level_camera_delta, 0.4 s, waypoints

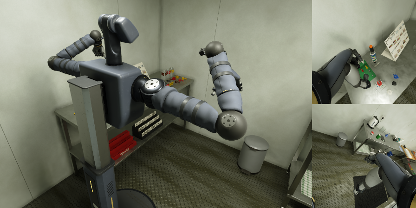R 323 332 785, 0 100 0, 93 0 37, 96, tips 15 -12 123, 21 106 124, 4 106 125, -13 107 122, -28 104 102. L -391 338 1415, 27 94 19, 56 0 -83, 30, tips 16 -16 107, 16 -78 108, 6 -43 74, -10 -40 66, -22 -39 60. Base. Camera 1613, 1 46 89, 100 -2 0

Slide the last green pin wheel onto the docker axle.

R501500501500500500500t500500500 L501500501500500500501t500500500i499500500m500500500l500500500 B583500500
